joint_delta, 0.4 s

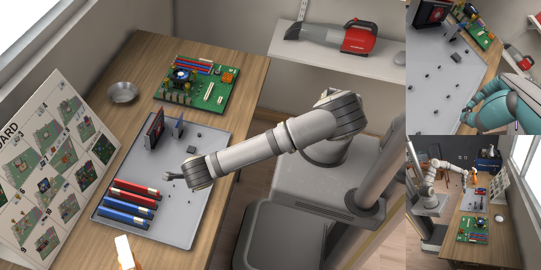R joints -89 46 -52 94 7 79 126, 354 235 60, 1 1 -100, 0 -100 -1, 1, tips 13 31 104, 13 51 105, 5 37 57. Torso joints 490. Base. Camera 207 797 926, 18 -63 -76, -95 -31 3

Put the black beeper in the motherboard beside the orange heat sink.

R494353380720375366416499t500506498i501495499m500500501 B500500500
